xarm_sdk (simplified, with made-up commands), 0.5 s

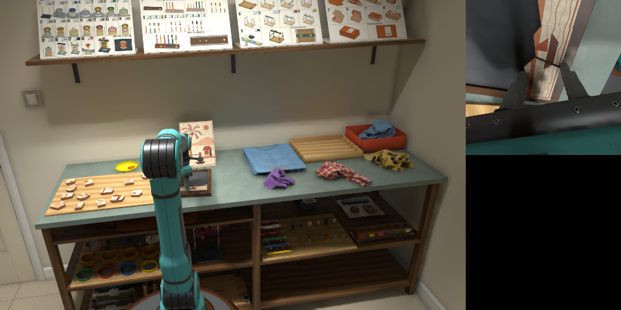R 451 236 38, 0 0 -100, -56 -83 0, 51. Base. Camera -784 -725 905, 79 45 -42, 48 -88 -3
arm.set_servo_cartesian([451.4, 235.8, 38.2, 179.9, 0.0, -34.2])
arm.set_gripper_position(393)
base.move(0.0, 0.0, 0.0)

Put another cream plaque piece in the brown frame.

arm.set_servo_cartesian([449.6, 238.6, 53.0, 179.8, 0.1, -33.7])
arm.set_gripper_position(556)
base.move(-0.1, 0.1, 0.0)
